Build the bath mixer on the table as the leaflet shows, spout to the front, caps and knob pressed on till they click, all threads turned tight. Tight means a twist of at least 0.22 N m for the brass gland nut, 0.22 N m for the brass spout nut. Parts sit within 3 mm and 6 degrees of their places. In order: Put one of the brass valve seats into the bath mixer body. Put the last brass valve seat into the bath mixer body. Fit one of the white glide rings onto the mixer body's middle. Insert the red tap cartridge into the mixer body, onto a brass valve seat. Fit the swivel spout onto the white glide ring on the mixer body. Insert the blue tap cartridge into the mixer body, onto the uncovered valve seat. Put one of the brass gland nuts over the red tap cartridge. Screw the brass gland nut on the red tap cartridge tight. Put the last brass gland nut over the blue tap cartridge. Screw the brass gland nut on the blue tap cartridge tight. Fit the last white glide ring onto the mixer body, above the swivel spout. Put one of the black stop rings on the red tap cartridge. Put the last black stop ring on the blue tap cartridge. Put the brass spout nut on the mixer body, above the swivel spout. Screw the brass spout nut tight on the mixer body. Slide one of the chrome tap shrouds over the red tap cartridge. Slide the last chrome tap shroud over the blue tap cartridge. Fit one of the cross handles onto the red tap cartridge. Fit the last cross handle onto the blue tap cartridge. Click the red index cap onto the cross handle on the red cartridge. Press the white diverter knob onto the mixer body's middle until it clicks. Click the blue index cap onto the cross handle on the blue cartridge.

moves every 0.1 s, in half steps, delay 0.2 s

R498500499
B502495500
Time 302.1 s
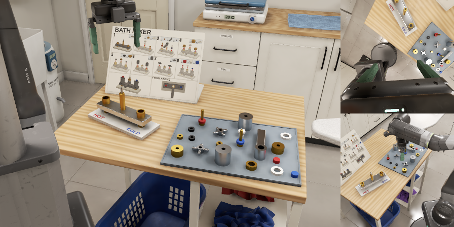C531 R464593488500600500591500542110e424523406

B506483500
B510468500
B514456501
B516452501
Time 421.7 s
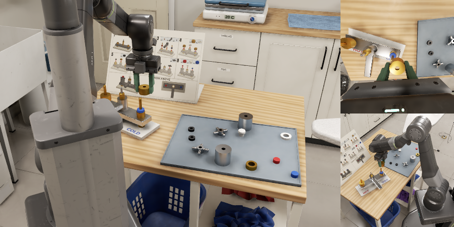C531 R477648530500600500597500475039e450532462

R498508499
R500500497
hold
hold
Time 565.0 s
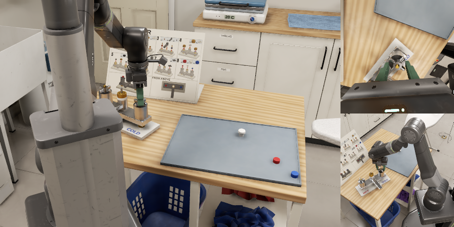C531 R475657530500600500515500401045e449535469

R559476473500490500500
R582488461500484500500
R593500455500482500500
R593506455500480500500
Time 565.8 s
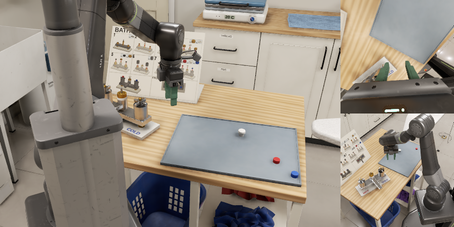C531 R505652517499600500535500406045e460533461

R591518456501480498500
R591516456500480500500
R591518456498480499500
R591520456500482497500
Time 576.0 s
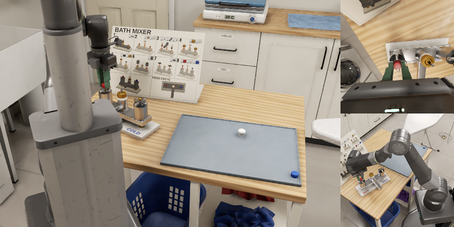C531 R439656557500600500581500441020e433544482

R501524496
R501514496
R501506496
R501504496
hold
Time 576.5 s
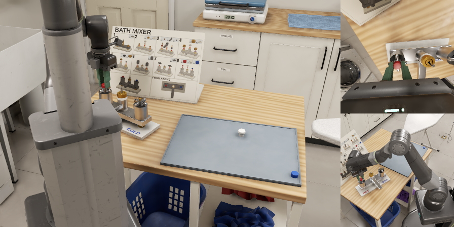C531 R439656557500600501581501441021e433544482

hold
R500498497500500500500
hold
hold
hold
R500498497500500500521
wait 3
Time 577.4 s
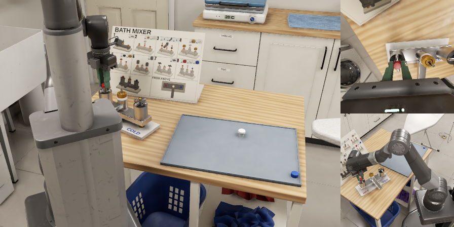C531 R439656557500600500581501441021e433543481

R501490498
R503472497
R514458493
R538456482
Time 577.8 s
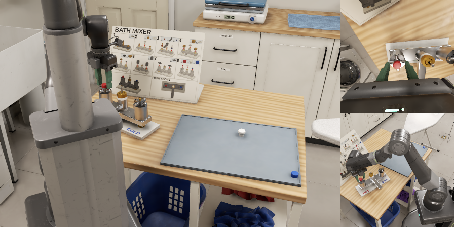C531 R439655557500600500581500441042e433543481

R566464474
R588480467
R599494466
R602504463
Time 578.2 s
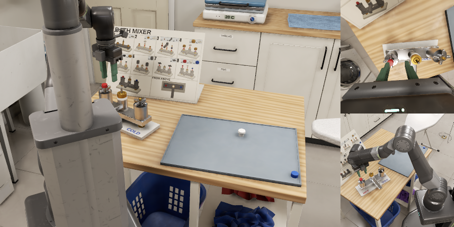C531 R447647554500600500581501441042e437539476

R602508463
R602510463
R602512465
R599516466
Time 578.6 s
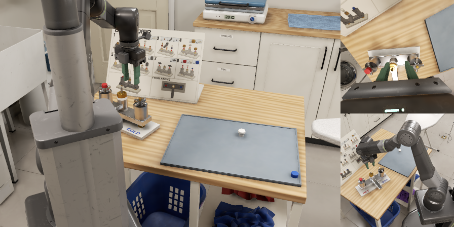C531 R469647547499600500581501441042e446537472

R599518466
R599518466
R601518467
R599520466
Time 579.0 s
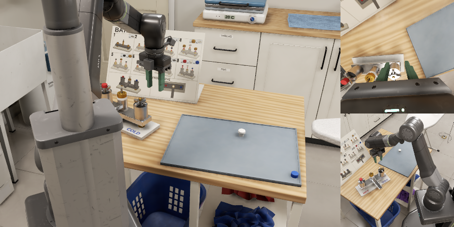C531 R491651540499600500581501441042e456538472

R599520466
R601522467
R599524468
R599524468
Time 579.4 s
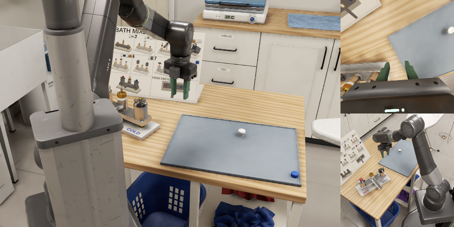C531 R513655533499600500581501441042e468542473

R598524467
R599526468
R598528470
R598530470
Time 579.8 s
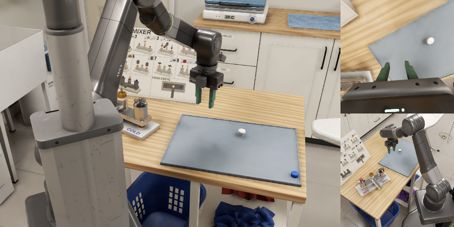C531 R536661526499600500581501441042e481547475

R594532472
R584534474
R566536480
R536534488
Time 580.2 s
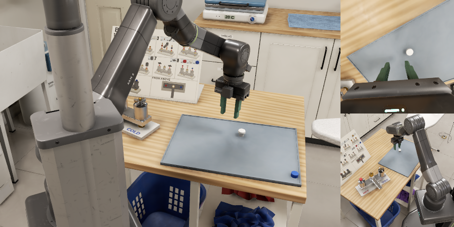C531 R557668520499600500581501441042e495556476

R512526495
R501512498
hold
hold
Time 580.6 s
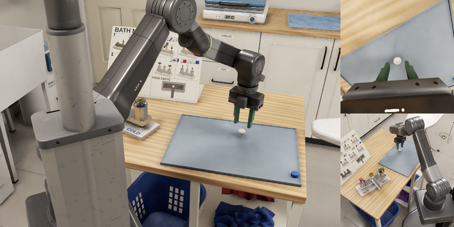C531 R567675517499600500581501441042e502563477

hold
hold
R497498500
R496498502
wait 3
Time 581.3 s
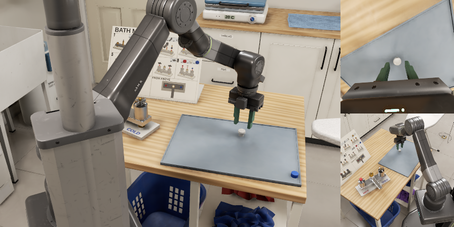C531 R567676517500600500581501441042e502563477

R497516497
R497534495
R498538496
R498530499
R498516499
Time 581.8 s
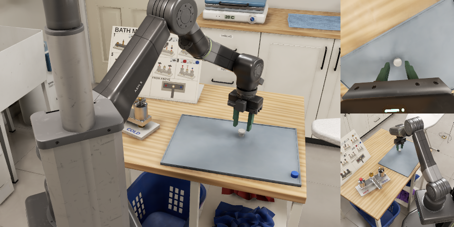C531 R566679517500600500581501441042e503565478

hold
R498498499
hold
R498498499500500500472
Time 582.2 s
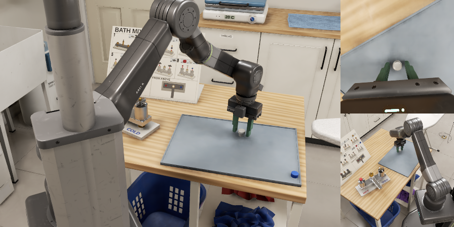C531 R566684517500600500581501441042e504567479

hold
hold
hold
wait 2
R497496500
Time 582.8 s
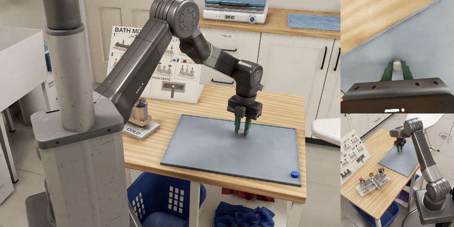C531 R566684517500600500581501441024e504567479

R493476502
R482454503
R454440508
R428438515
R410444521
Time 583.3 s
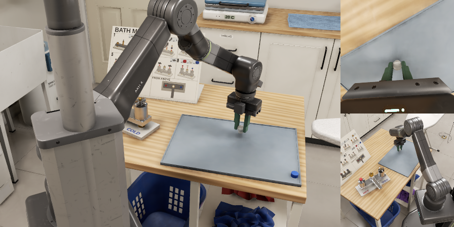C531 R565679517500600500581501441023e502564478

R403452523
R400456523
R400458523
R399460525500500500500
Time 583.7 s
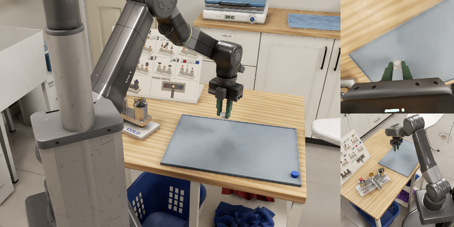C531 R547667522500600500581500441023e488552476

R397462523
R397462523
R397464523
R397466523
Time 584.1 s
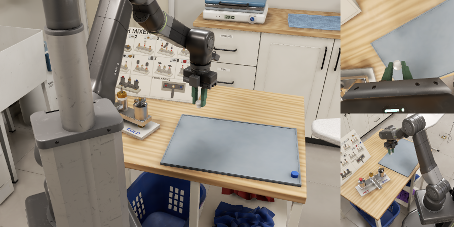C531 R525658527501600500581500441023e474543473

R397466523
R397466523
R395468522
R397470523
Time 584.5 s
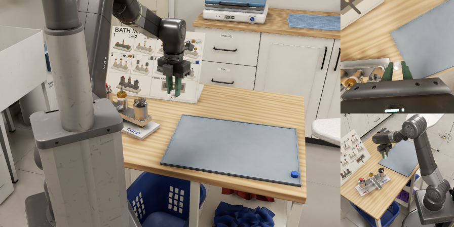C531 R502651533500600500581500441023e461538470

R397472523
R394474524
R394476524
R404488521
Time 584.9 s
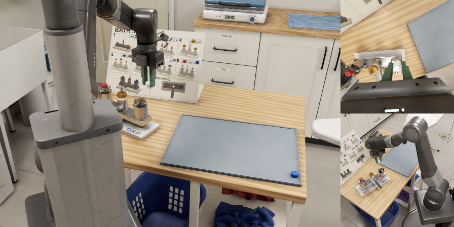C531 R480645538500600500581500441023e450534467

R421502517
R450518510
R479526503
R496518499
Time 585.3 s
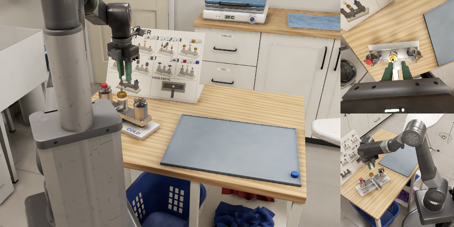C531 R459642543500600500581500441023e442534466

hold
hold
R500498497
hold
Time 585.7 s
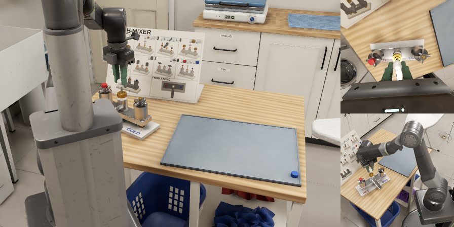C531 R457646544500600500581500441023e441535469

hold
R501498496
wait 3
R500504497
R498508499
R498510499
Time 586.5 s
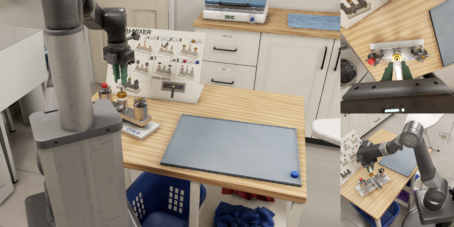C531 R457646544500600500581500441023e441535468

R500510497
R500512497
R500510497
R500506497
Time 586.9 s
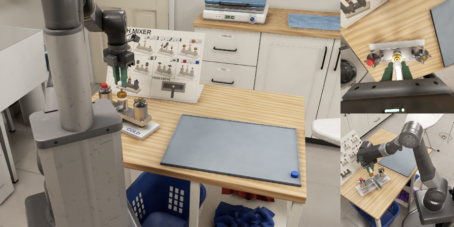C531 R457648544500600500581500441023e441536470

hold
hold
R500508497
R500516497
R500522497
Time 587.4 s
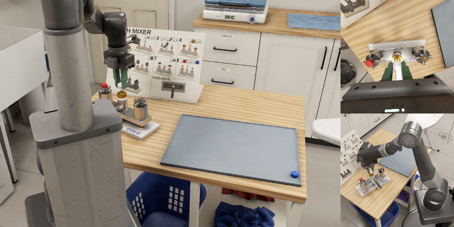C531 R457650544500600500581500441023e441536470

R500528497
R500530497
R500526497
R500516497
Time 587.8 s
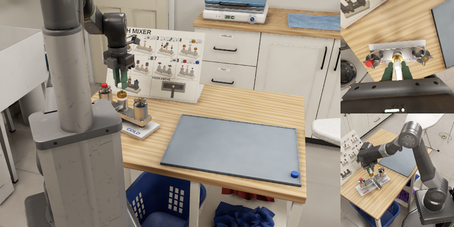C531 R457650544500600501581501441023e441536471

R500504497
R500500497
hold
hold
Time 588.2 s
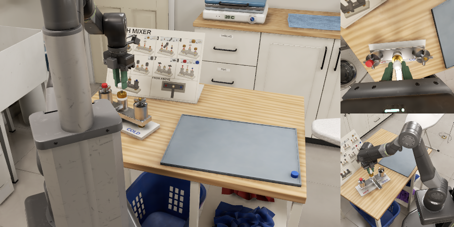C531 R457650544500600501581501441023e441536470

R500500497498500499515
hold
hold
hold
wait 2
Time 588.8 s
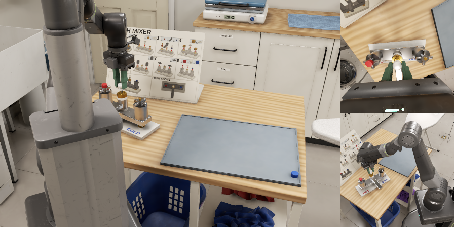C531 R457650544500600500581500441027e441536471

R500486497500502500500
R503464497
R515452489500506500500
R536456473500512500500
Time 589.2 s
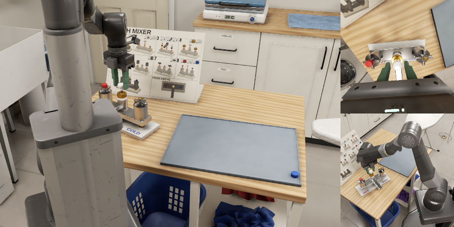C531 R457649544500600500580500441038e441536470

R560466459500518500500
R578482448500520500500
R586496444500522500500
R590502442500522500500
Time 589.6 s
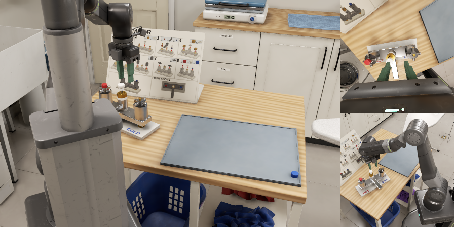C531 R464640539500600500575500434038e444532463

R590508442500522500500
R589512444500522497500
R587512445500522497500
R587514443500522500500
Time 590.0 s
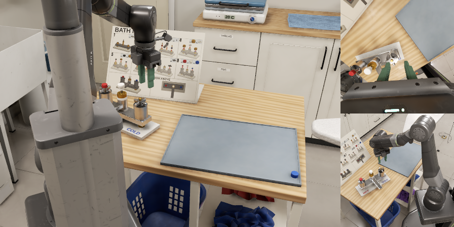C531 R484641527499600500563501422038e451530457

R589516444500522500500
R587520445498522499500
R587520445498522499500
R587520445500522497500
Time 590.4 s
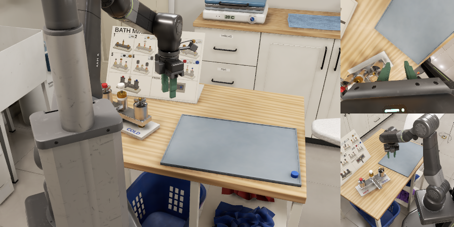C531 R503644515499600500549501413038e459530455

R587520445501522498500
R586522447500522500500
R588522448498522499500
R588522448498522499500
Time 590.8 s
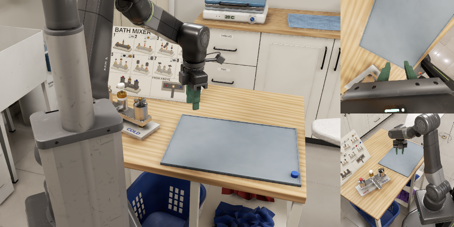C531 R523649503500600501534501406038e468533455

R586524447500522497500
R586526447500522497500
R588524448500522500500
R588526448500522500500
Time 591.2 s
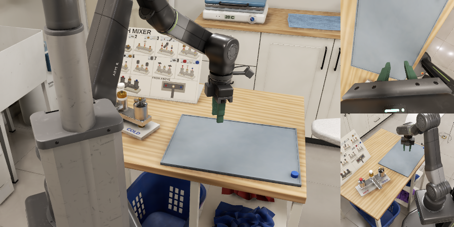C531 R542654492500600500518500402038e481537455

R588526448498522499500
R585526448498522499500
R585528451501522498500
R585530451501522498500
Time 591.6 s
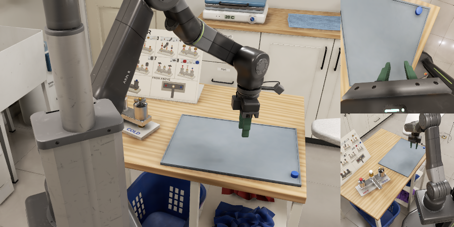C531 R562660480499600500501500400038e495544454

R586532450498522499500
R585534451498522499500
R580536455500520500500
R572538458501512498500
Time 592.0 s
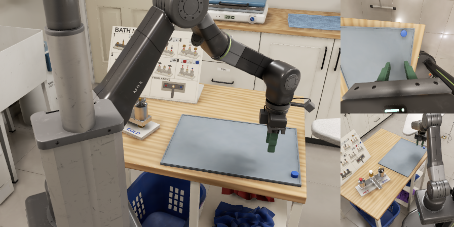C531 R581667470499600500484500401038e509553452

R551536470500506497500
R526532485
R507522498
R499510502
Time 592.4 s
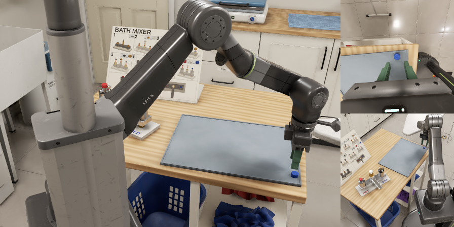C531 R597675461499600500474500403038e521564449

hold
hold
hold
hold
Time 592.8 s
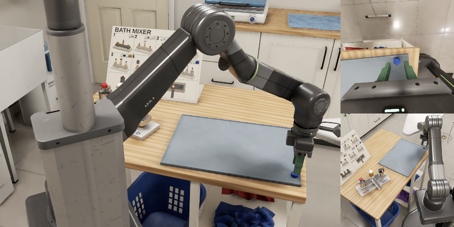C531 R598678460500600500474500403038e523566449

hold
R497498503
hold
R496498502
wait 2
R499516502
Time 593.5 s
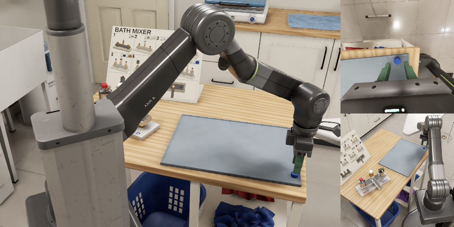C531 R598678461500600500474500403038e523566449

R499530502
R497534500
R497526500
R497514500
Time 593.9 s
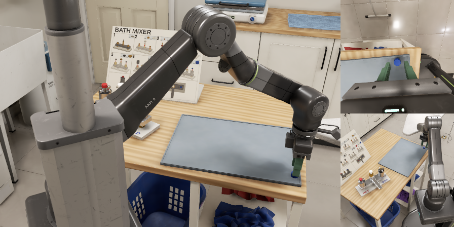C531 R598682461500600500474500403038e524568450

R497504500
hold
hold
R498498499500500500472
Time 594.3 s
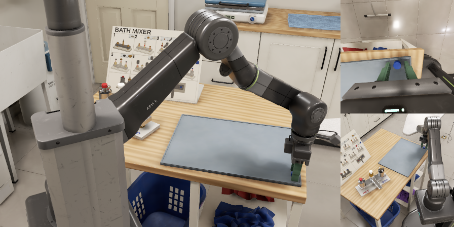C531 R598686461500600500474500403038e525570450

hold
hold
hold
hold
hold
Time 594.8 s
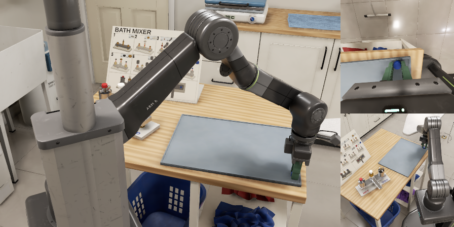C531 R598686461500600500474500403021e525570450

R495488503500498500500
R489468507500496500500
R473450517500490500500
R445444532500482500500
R423446545500476500500
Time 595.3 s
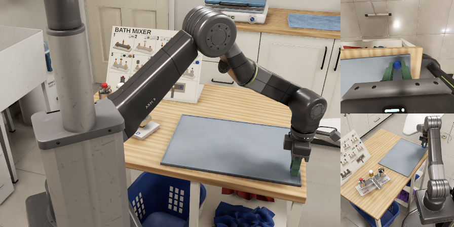C531 R596681462500600500476500403020e524568450

R412452552500474500500
R408458554499472502500
R405462554499472502500
R405466554500474500500
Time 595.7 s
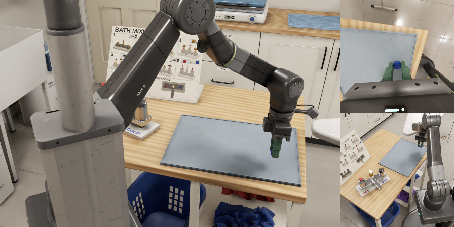C531 R580671471500600500494500400020e511555453

R405468554502474501500
R405468554502474501500
R405468554500474500500
R404470553500474500500
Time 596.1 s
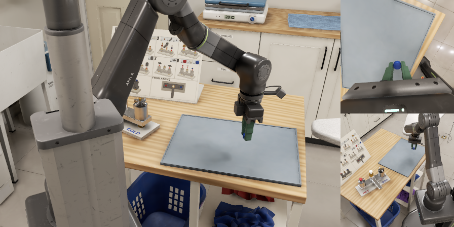C531 R560663483500600500515500401020e496545456

R404472553502474501500
R404474553500472503500
R404476553499472502500
R404476553500474500500
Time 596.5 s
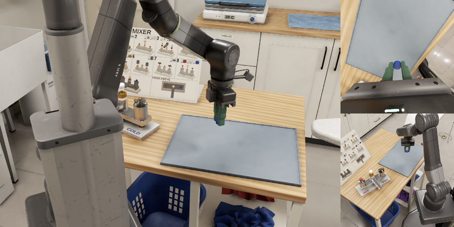C531 R539657495500600500534500406020e481538457

R402476551502474501500
R401478553502474501500
R401480553500474500500
R404480553500474500500
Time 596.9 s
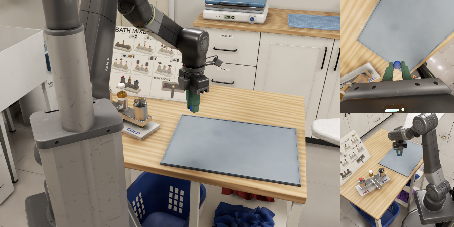C531 R518652507500600500553500415020e469534458

R402482551502474501500
R402486551502472501500
R401490553502472501500
R406496550499476502500
